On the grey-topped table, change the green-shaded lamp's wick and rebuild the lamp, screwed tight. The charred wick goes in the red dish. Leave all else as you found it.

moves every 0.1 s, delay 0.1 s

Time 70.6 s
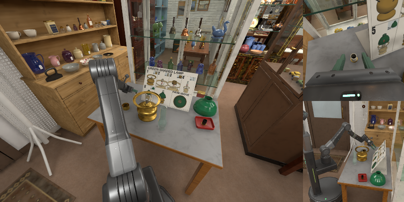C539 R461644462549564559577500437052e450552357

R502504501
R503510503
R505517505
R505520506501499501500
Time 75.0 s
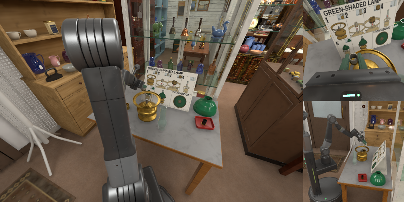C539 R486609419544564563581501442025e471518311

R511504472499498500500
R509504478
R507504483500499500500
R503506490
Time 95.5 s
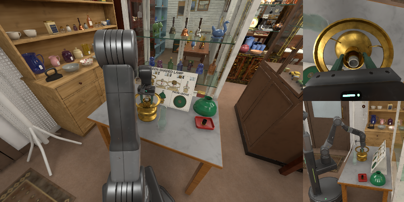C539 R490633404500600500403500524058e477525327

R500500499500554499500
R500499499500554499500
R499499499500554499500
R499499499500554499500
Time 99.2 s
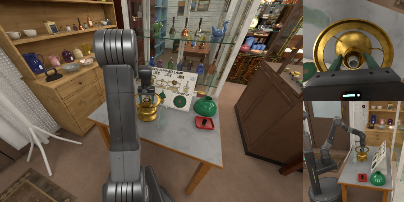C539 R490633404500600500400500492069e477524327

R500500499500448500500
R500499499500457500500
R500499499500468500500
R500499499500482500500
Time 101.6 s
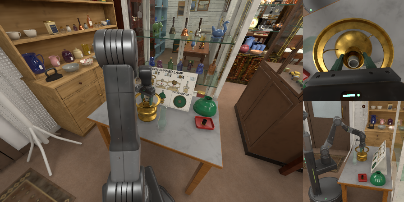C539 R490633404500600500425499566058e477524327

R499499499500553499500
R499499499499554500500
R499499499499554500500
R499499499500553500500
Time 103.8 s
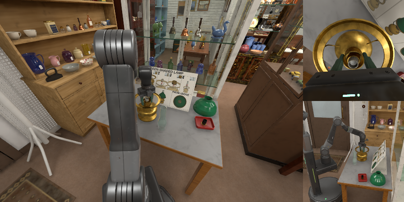C539 R490634404500600500588500548057e477525327

hold
hold
hold
hold
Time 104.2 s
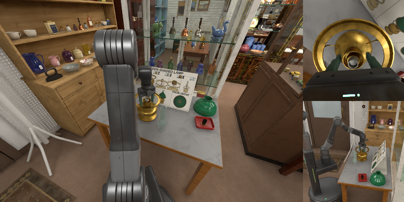C539 R490633404500600500588500547078e477525327

hold
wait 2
R499499499
hold
hold
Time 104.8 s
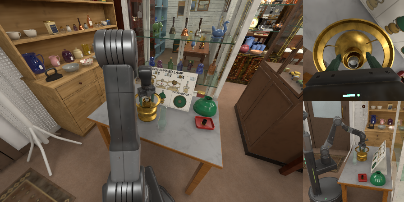C539 R490633404500600500589500546078e476525327

hold
R500492499
R500483499
R500473498501500500500
R501465497502500500500
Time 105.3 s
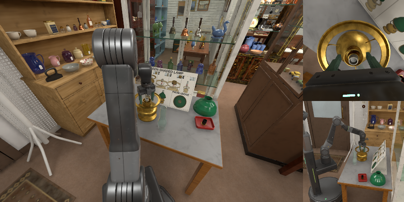C539 R490629404500600500589500546078e477524326

R505459490505502501500
R510459481509505502500
R516462471515509503500
R520467462520511504500
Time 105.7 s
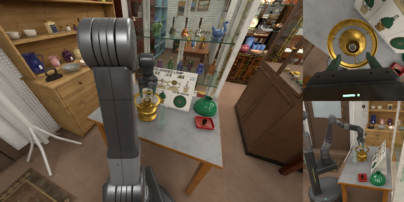C539 R493611398498599511591497541078e478518311

R524476456524513506500
R526485453526515506500
R527493453526515506500
R526501455525514505500
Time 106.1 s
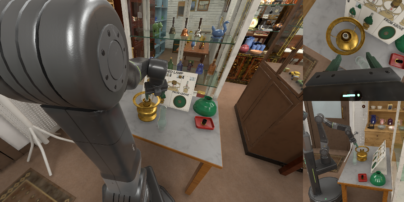C539 R504602379495588547598495519078e478513277

R522510460522512504500
R517516467518510504500
R513521477513508503500
R508522486508505502500
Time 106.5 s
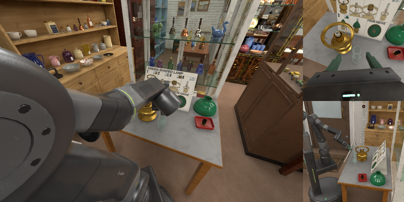C539 R514607363501568573600498501078e469515257

R505519494505503501500
R503513499503502500500
R501507501
hold
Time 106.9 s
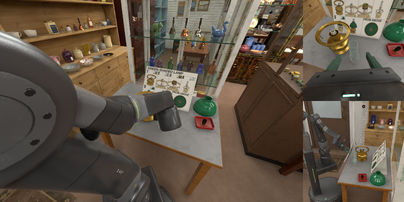C539 R516614360503563578600500496078e467514262

hold
hold
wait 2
R500500501
hold
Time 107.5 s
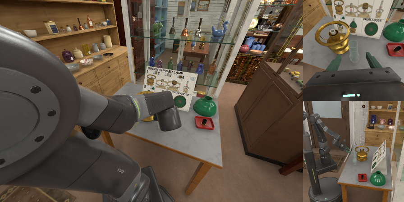C539 R516615360503563578600500496078e468514263

R500500501
hold
hold
R499505505500500501494
R500512510
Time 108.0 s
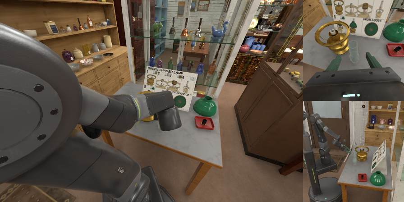C539 R516615361503563578600500496078e468514263

R501519515
R500524519500499500504
R500525521
R500524520
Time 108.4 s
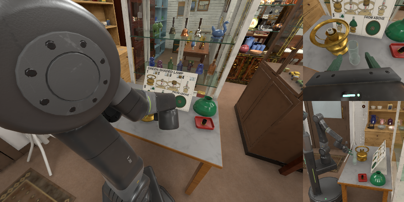C539 R516622367503563577600500496072e476513275

R500520516501500500500
R500516513
R500511509
R500507506
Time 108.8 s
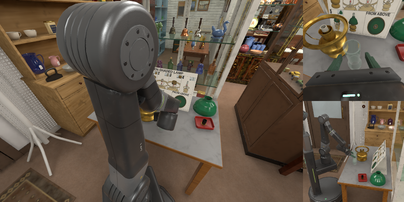C539 R516632374503563578600500496072e486513290

hold
hold
hold
R499500500
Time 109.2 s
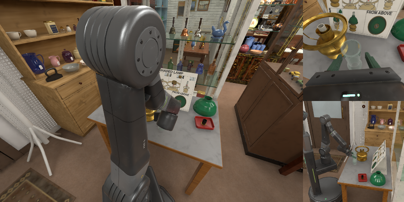C539 R517634376502563578600500497072e488514293

R499500500500500500460
R499500500500500500460
R499500500500500500460
hold
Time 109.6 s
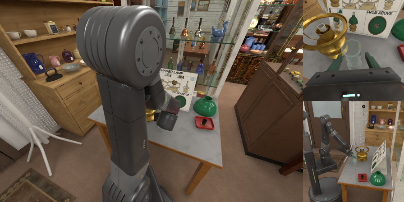C539 R516634376502563578600501497062e488514293

R500499499500500500477
hold
hold
R499494500
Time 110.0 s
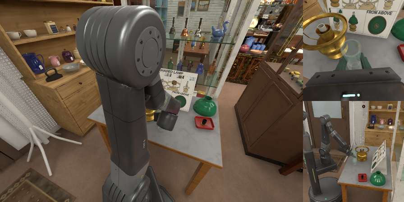C539 R516634376502563578600501497039e488514293

R499488500
R499482500
R500479500
R500482500
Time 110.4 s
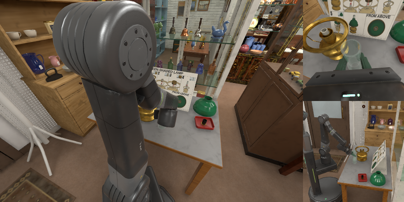C539 R516628376502563578600501497039e485513288

R500488500
R499494500
hold
hold
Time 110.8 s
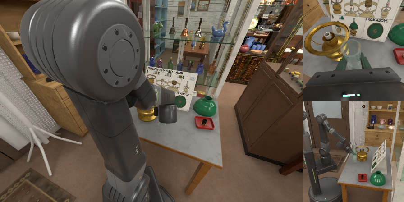C539 R516623376502563578600501497039e481513283

hold
hold
hold
R499500499
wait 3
R499492501
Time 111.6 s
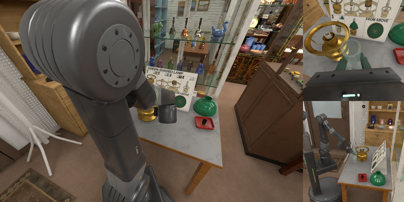C539 R516624376502563578600501497039e481513283

R498482501500499500500
R498470499500497500500
R498459498500496499500
R495449497500494499500
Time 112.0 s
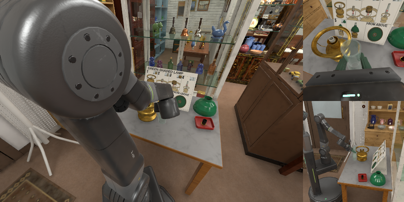C539 R516614376500563578600501500039e477513276

R490443500500491500500
R484446508500491500500
R477453517500491500500
R471462529501491500500
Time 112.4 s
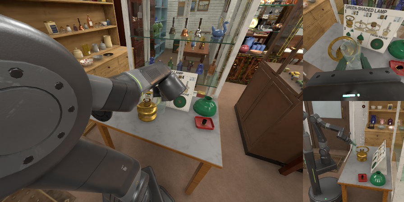C539 R510590378491563577599500512039e470514262

R469471538501491500500
R469483541500492501500
R471493541501493501500
R476502538501494500500
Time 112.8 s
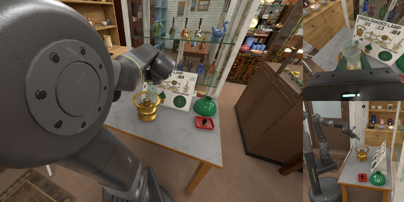C539 R497580394481563575597501524039e475513266

R481510532501495500500
R487518523501496500500
R493523514
R497523506500499501500
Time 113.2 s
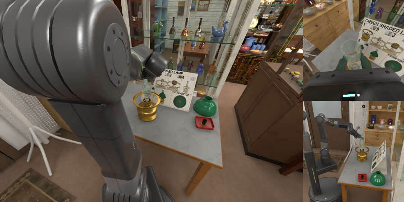C539 R490585406476563574595500531039e478513279

R499520501
R500514499500500500500
R500509498
R500504499
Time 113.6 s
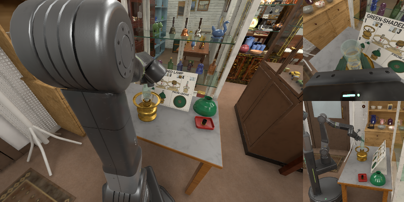C539 R489593407475563574595501532039e479513284

R500501499
hold
hold
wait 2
R500503500
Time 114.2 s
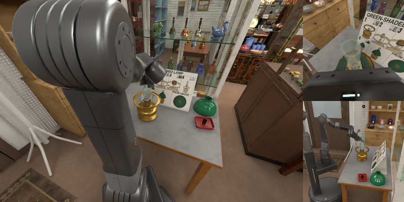C539 R489594407475563574595501532039e479513285

R500507500
R500510499
R499511499
R499510499
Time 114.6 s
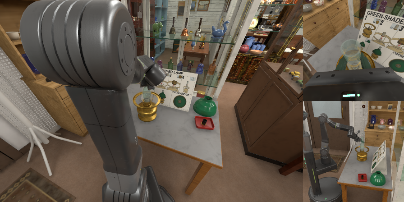C539 R489597407475563574595501532039e479513286

R500508500
R500505499
hold
hold
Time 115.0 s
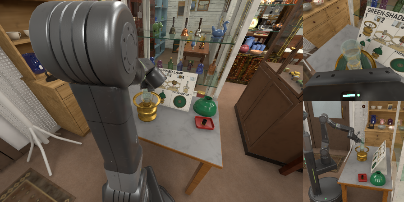C539 R489600407475562574595501531039e480513288

hold
R500501500500500499533
hold
hold
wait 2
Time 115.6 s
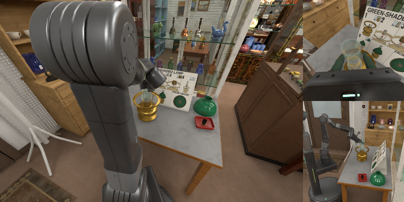C539 R490601407475563574595500531069e480513289

R499499499
hold
hold
hold
R502495494500500500513
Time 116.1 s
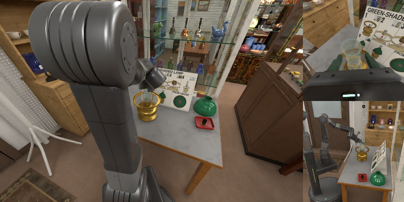C539 R489601407476563574595500531072e480513288

R504490487
R506484479
R508481475
R511483476500501500500
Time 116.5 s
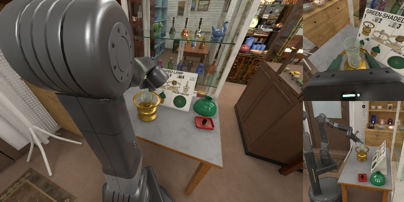C539 R492595401475563574595500531084e479513282

R515488480500502500500
R527495486501505500500
R539501492501508500500
R550508497501509500500
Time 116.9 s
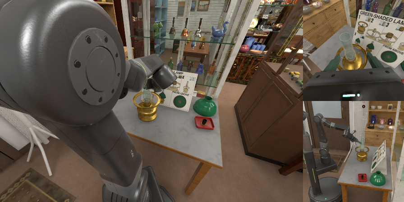C539 R502591393480562576597500526085e477513273

R557514502502510500500
R561518506502510500500
R561519508501509500500
R560519510501509500500
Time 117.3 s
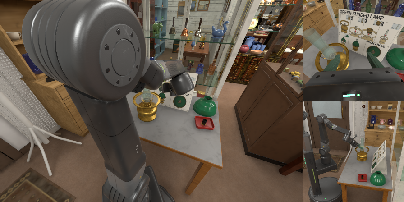C539 R527598394490560580599500512085e481513283

R559519511502510499500
R558519512502509499500
R558519513502509500500
R558520513501509500500
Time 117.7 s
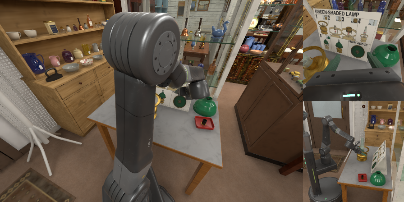C539 R553606399501558582600500499085e495516298

R558519513501508499500
R558519514502508499500
R557519514502508499500
R553518512501507500500
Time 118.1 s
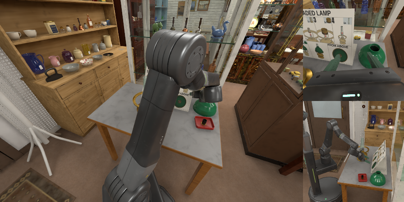C539 R579616405511556582599500487085e511523311

R547515511501507500500
R539513510501506499500
R530510508501504499500
R521507505
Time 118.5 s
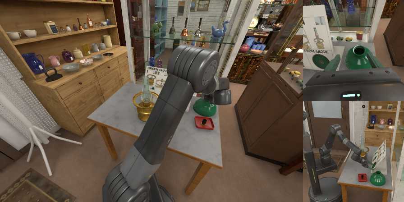C539 R599623410518555581598500478085e525532319

R513504503501502500500
hold
R500499500
R499499500
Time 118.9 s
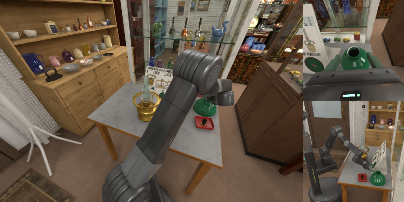C539 R604624411520555581597501476085e529536321

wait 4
R499498499
hold
hold
hold
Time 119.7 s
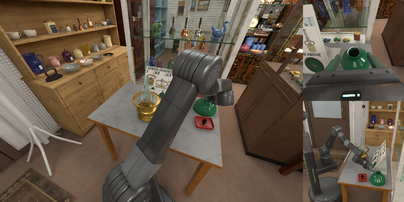C539 R604624411520555581597500476085e529536321

R501504505
R502510512
R504517518
R505520521500500499500
R504519520
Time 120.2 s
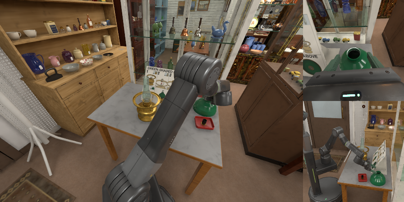C539 R606628416520555581597500476085e532540325

R503515517
R502510512
R501507507
hold
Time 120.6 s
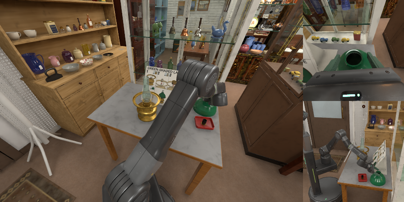C539 R607636423520555581597500476085e535546331

hold
R499499499
hold
R500499500500500500461
hold
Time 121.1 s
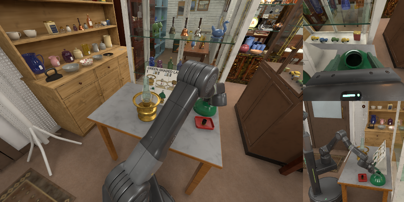C539 R607637424520555581597500476085e535547332

R499499499
hold
hold
hold
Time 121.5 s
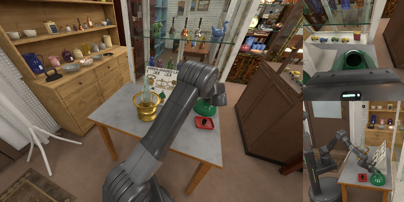C539 R608637424520555581597500476058e535547332

hold
R499494500
R499488500
R500480499
R500477499
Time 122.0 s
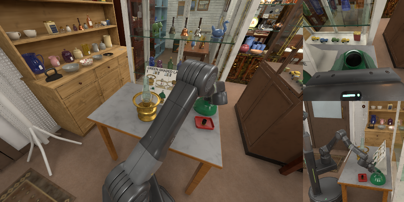C539 R607634424520555581597500476058e534546331

R499480499
R499486499
R500492499
hold
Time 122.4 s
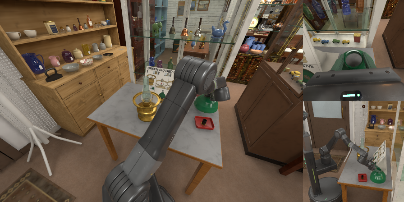C539 R607627424520555581597500476058e532543330

hold
hold
R498495495500499500500
R496490488
R498482479500498500500
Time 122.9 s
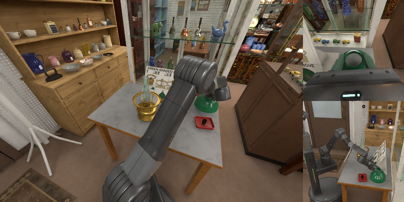C539 R607626423520555581597500477058e532542329

R499476472500496500500
R493466470500496500500
R484459472500496500500
R472453479501495499500
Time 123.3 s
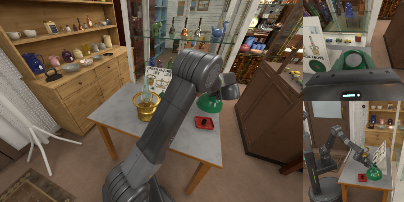C539 R605614412515555582598500481058e528535320

R464451485501495499500
R458452492500495500500
R455454497500495500500
R452455501500495500500
